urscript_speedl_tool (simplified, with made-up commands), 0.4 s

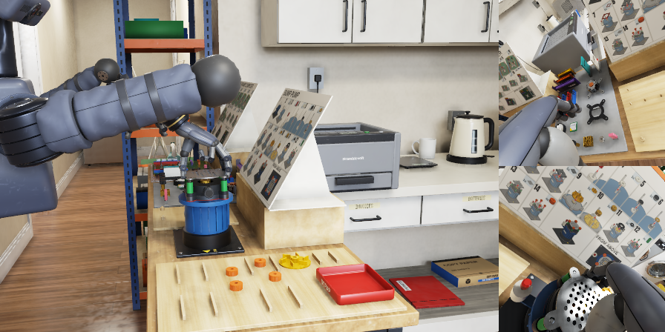R -117 262 1200, 0 100 0, 98 0 20, 89, tips 15 -1 124, 22 103 124, 3 103 126, -13 101 122, -22 39 58. L -321 206 1515, 0 100 0, -85 0 -53, 96, tips 15 12 123, 21 -106 124, 4 -106 125, -13 -107 122, -28 -104 102. Base. Camera 446, 0 20 98, 100 1 0

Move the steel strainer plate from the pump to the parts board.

right: speedl(in_tool([0.000, 0.000, -0.028, 0.00, 0.00, 0.00]), a=5)
right: rq_move(57)
right: set_thumb([0.000, 0.000, 0.000])
right: set_index([0.000, 0.000, 0.000])
right: set_middle([0.000, 0.000, 0.000])
right: set_ring([0.000, 0.000, 0.000])
right: set_little([0.000, 0.000, 0.000])
left: speedl(in_tool([0.000, 0.000, 0.000, 0.00, 0.00, 0.00]), a=5)
left: rq_move(0)
left: set_thumb([0.000, 0.000, 0.000])
left: set_index([0.000, 0.000, 0.000])
left: set_middle([0.000, 0.000, 0.000])
left: set_ring([0.000, 0.000, 0.000])
left: set_little([0.000, 0.000, 0.000])
set_base([0.000, 0.000, 0.000])
